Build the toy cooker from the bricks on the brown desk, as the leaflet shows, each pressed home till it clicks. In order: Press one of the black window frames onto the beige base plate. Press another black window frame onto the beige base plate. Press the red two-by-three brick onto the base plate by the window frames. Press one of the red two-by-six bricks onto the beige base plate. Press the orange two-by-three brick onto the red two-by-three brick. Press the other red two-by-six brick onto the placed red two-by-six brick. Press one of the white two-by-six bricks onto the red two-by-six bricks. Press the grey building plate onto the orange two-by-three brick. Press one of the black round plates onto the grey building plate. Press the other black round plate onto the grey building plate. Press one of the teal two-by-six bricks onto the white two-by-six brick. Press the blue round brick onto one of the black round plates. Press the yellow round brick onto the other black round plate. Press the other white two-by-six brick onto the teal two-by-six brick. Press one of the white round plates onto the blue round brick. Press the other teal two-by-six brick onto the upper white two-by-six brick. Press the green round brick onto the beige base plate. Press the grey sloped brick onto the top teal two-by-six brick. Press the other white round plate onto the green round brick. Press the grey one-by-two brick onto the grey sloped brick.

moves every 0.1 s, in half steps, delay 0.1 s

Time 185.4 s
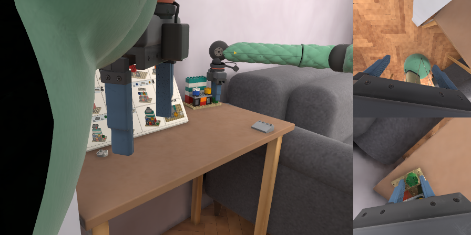C519 R548585564500600500527500404039e671530534 L491531329500600500530500595110e494515209

R533462432500492500500
R546474404500486500539
R553484388498482501500e550494495
R556490382497480500500e552494494
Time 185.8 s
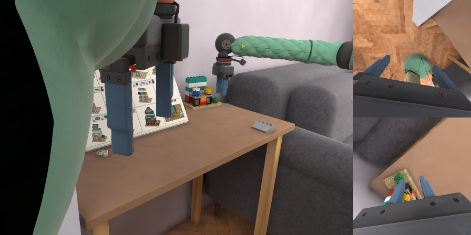C519 R554577551499600501532501405039e680528534 L491531329500600500530500595110e494515209

R555492381499480498500
R555492381499480498500
R555492381499480498500
R558492378497480500500
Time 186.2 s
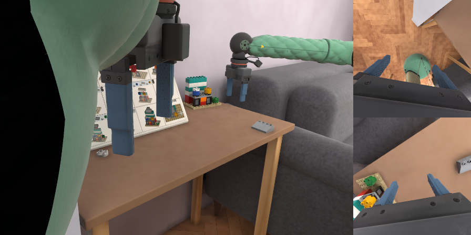C519 R565575527499600501545501411078e691527532 L491531329500600500530500595110e494515209

R555492381497480500500e531498493
R554492379499480498500e522494495 Le492502506
R550498390499484498500e513496497
R543508406497488500500
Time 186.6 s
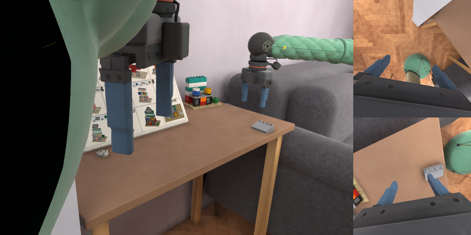C519 R576573501500600501558501418078e699526531 L491531329500600500530500595110e495514209

R529516438
R518528468
R507520489
hold
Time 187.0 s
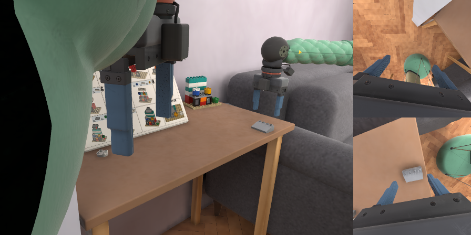C519 R583577488500600500562500422078e701527530 L491531329500600500530500595110e494515209

R502500499500500500500
hold
R502500499
R501510502
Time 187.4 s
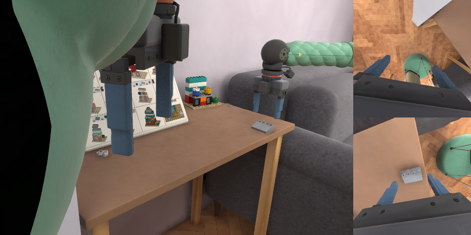C519 R583578487500600500562500422078e701528530 L491531329500600500530500595110e494515209

R500524503
R498538501
R500544500
R502540499
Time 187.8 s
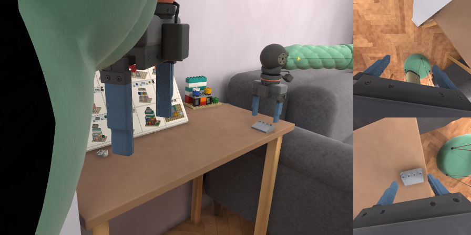C519 R582583487500600500562500422078e701530530 L491531329500600500530500595110e494515209

R502528499
R503514500
R503504500
hold
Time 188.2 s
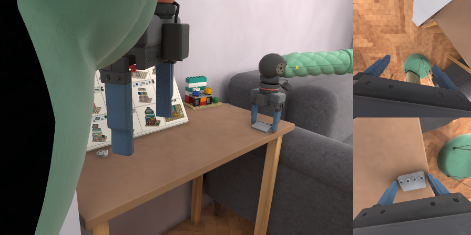C519 R582590487500600500562500422078e701532530 L491531329500600500530500595110e494515209

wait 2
R503498500500498500460
R503498500500498500460
R502498499500500500460
R502498499500502500460
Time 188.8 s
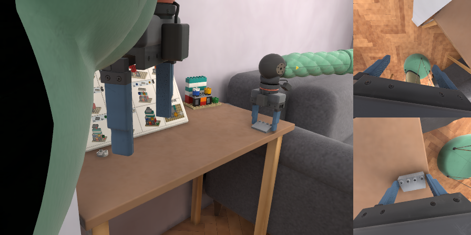C519 R582590487500600500563500422063e701532530 L491531329500600500530500595110e494515209

R501494502500500500490
R498480504500498500490
R493462511500498500490
R476450534500490500500e477482506
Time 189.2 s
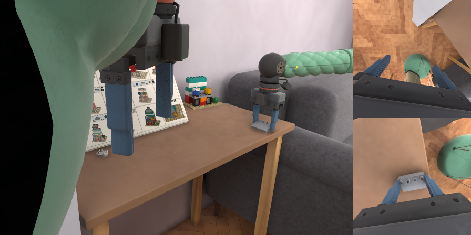C519 R582589488500600500563500422062e701532530 L491531329500600500530500595110e494515209

R458446560500476500500e464478509
R443450579500460500500e455484511
R435454591501450502500e448486512
R429456596501442502500
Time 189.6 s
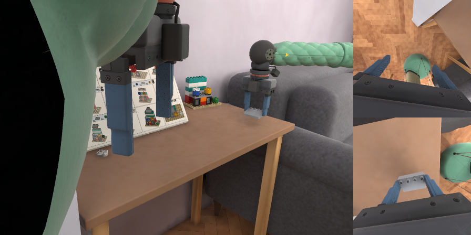C519 R574579499501600499575499433062e695528531 L491531329500600500530500595110e494514209

R430458595501442502500
R430456595501442502500
R432458597501442502500
R432460597501442502500e431484507
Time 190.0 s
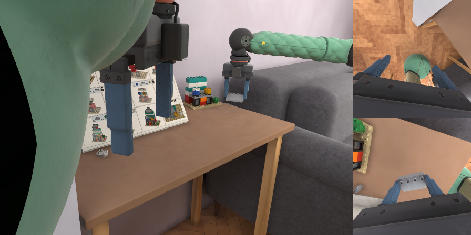C519 R559570519500600499595500470062e684526533 L491531329500600500530500595110e494515209

R432460597501442502500
R432458594503442500500
R430458595503440500500
R429458596501442502500
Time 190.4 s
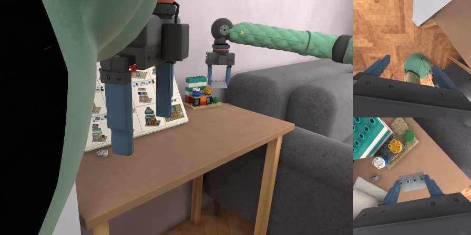C519 R544562539500600499599500512062e669522535 L491531329500600500530500595110e495513208

R432460597501446502500
R441470583503462500500
R452484567504478502500
R470502545503490503500
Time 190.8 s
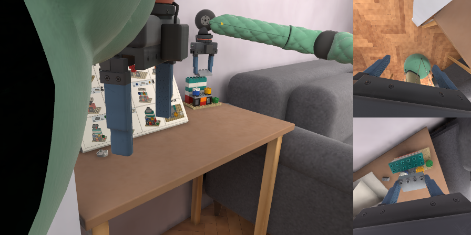C519 R529554558501600499588500547062e652519534 L491531329500600500530500595110e495514208

R488516523501496502500
R499514508
R501504502
hold
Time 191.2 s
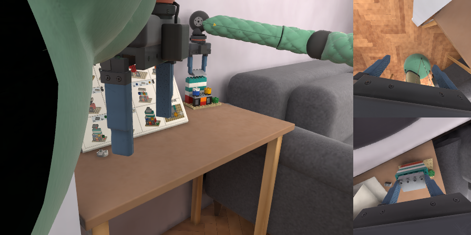C519 R525556565500600500586500551062e647519533 L491531329500600500530500595110e495514208

hold
hold
hold
hold
hold
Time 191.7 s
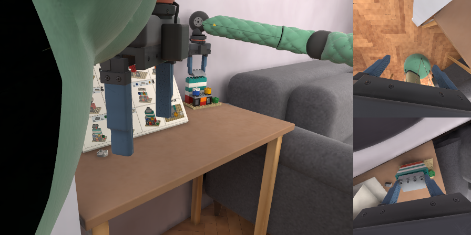C519 R525556565500600500586500551062e646519533 L491531329500600500530500595110e495514208

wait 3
R504504499
R504510499500498500500
R504512499
R503510500
R503512500
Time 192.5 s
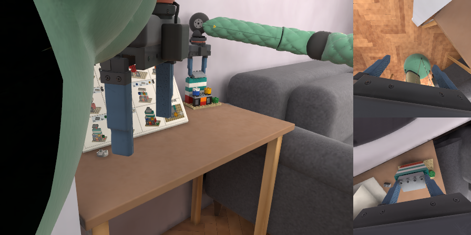C519 R525558564500600500586500552062e647520533 L491531329500600500530500595110e495514208

R503516500
R503522500499500498500
R503528503
hold
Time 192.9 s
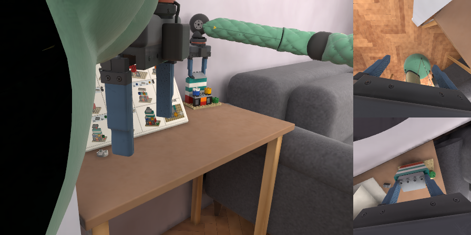C519 R525559564500600500586500552062e647520533 L491531328500600500530500595110e495513208

hold
hold
R503522500
hold
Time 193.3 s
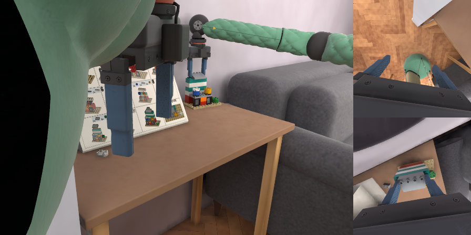C519 R525560564500600500586500552062e646521533 L491531329500600500530500595110e494514209

R503514500
R503506500
R503502500500500500500
R503498500500500500514
R504498499500500500509
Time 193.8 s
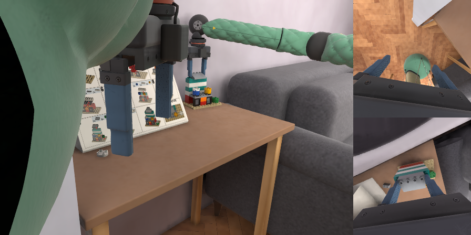C519 R525560565501600499586500552062e646521533 L491531329501600500530500595110e494514209

hold
hold
R502496499
hold
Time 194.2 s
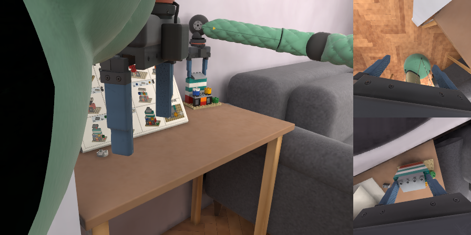C519 R525560565501600499586500552071e646520533 L491531329500600500530500595110e495514208

hold
R503498500
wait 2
R503476500
R503456495
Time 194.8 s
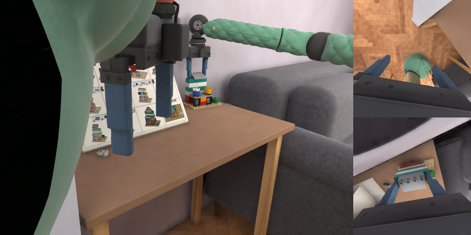C519 R525559565501600499586500552071e646520533 L491531329500600500530500595110e495514208

R499452470
R493464441501502502468
R487482405500508500500
R486500380499512498500
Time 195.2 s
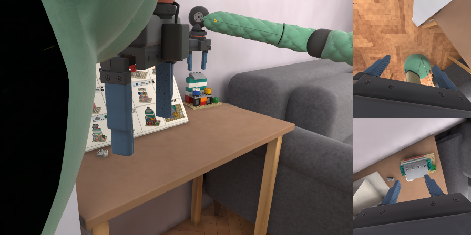C519 R524551556500600500586500551052e646517533 L491531329500600500530500595110e495514208

R481512366497516500500
R481514366497518500500
R480514361497520500500
R482514363497520500500e464510493
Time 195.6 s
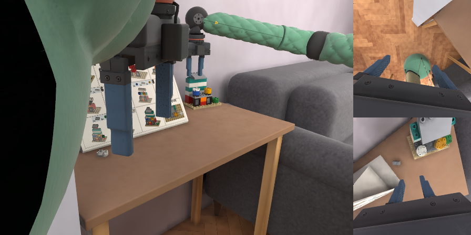C519 R520554528501600499592500540039e644520533 L491531329501600500530500595110e495514208

R482514363497520500500
R480514364497520500500
R473516362497520500500
R467516367497520500500
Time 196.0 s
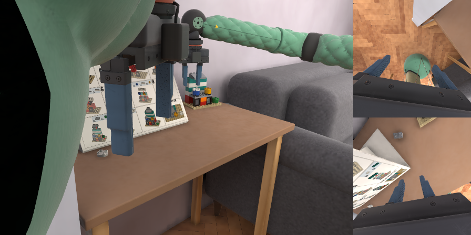C519 R515557500501600498597500526039e637521531 L491531329500600500530500595110e495514208

R457516373497520500500
R446518376497520500500
R436518382498520501500
R425520388498520501500e390510453
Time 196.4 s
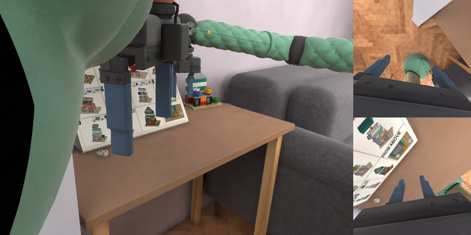C519 R504561473501600497599499511039e621524527 L491531329500600500530500595110e494514209

R414520397497520500500
R405520405496520501500
R397520414497520503500
R389520420500520503500
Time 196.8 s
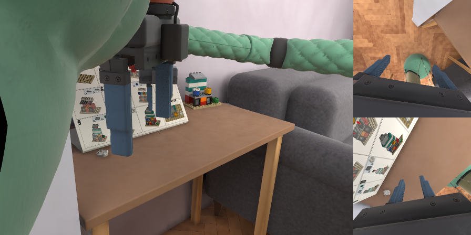C519 R485566452501600495600499497039e598526516 L491531329500600500530500595110e494514209

R387518424500518503500
R391518429498516501500
R397522434498512501500
R411528444500508503500
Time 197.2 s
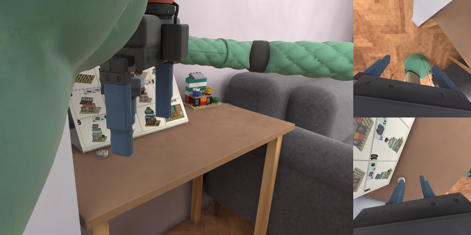C519 R462571436500600494599499484039e576528500 L491531329500600500530500595110e494514209

R440532464
R472532484
R494518499
R501506502
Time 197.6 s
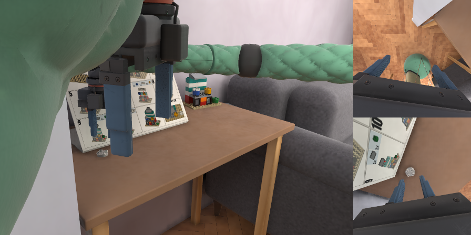C519 R451578429500600494598499481039e565530488 L491531329500600500530500595110e494514209

hold
hold
hold
hold
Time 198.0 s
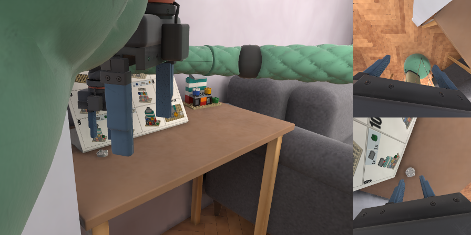C519 R450578429499600494598500482039e565531488 L491531329500600500530500595110e494514209

R503496500
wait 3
R501510502
R497524503500502500500
R497538503
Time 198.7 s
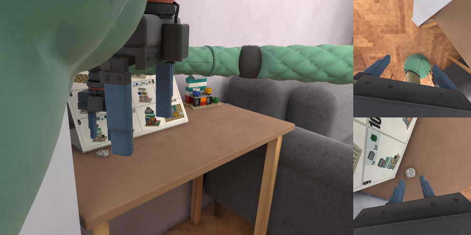C519 R450580429499600494598500482039e565531488 L491531329500600500530500595110e494514209

R497540503498502501500
R501538502
R503528500
R504512499
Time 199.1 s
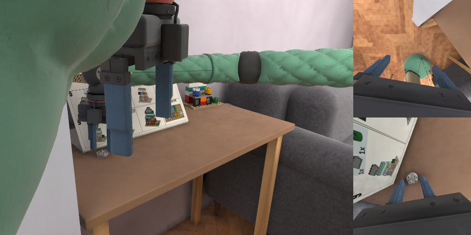C519 R449589430499600493598500480039e565535487 L491531329500600500530500595110e494514209

R503502500
hold
hold
R503496500500500500461
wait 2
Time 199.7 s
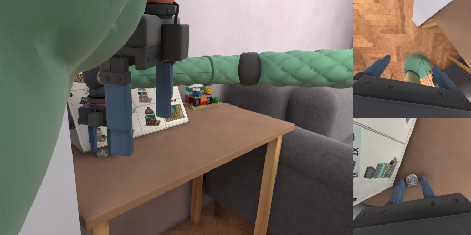C519 R450590430499600493598500480039e565537487 L491531329500600500530500595110e494514209

hold
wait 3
R502490499
R502480499
R503470500
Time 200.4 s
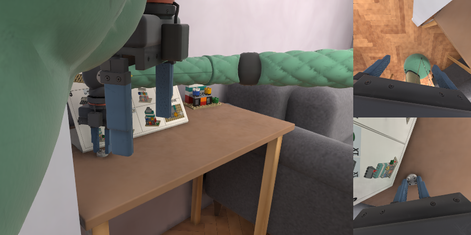C519 R450590430499600493598500480024e565536487 L491531329500600500530500595110e494514209

R503462500
R503454500
R503444500
R508426507
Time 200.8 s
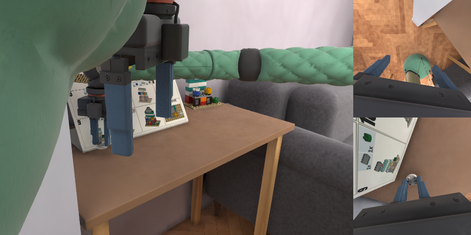C519 R450582430499600493598500480024e565533488 L491531329500600500530500595110e494514209

R516408513500502500500
R533404525500506500500
R548414541500508500500
R570430561500510500500
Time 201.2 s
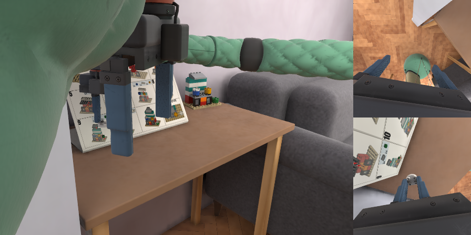C519 R453566432498600494598500478024e567524491 L491531329500600500530500595110e494514209

R586444577499514498500
R598462586499518498500
R599478587499518498500
R602490588499518498500
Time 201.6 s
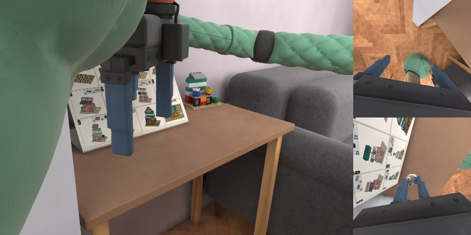C519 R469554447497600493595500469024e583519506 L491531329500600500530500595110e494514209

R605496592500520500500
R604498591500520500500
R601498590499518498500
R603500592500518497500
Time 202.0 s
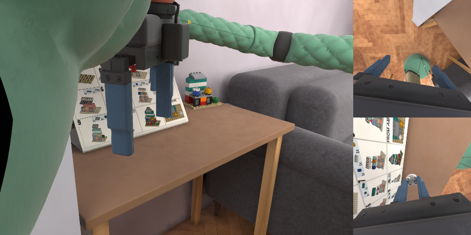C519 R490553465496600494590501456024e605521520 L491531329500600500530500595110e494514209

R604500591500518497500
R603498589499520498500
R601498590500520500500
R600498594500518500500
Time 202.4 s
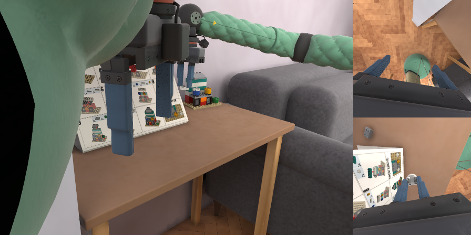C519 R511553484496600494583500445024e630522530 L491531329500600500530500595110e494514209

R595498598500518500500
R589498603500518500500
R582498608502518499500
R572498614502518499500
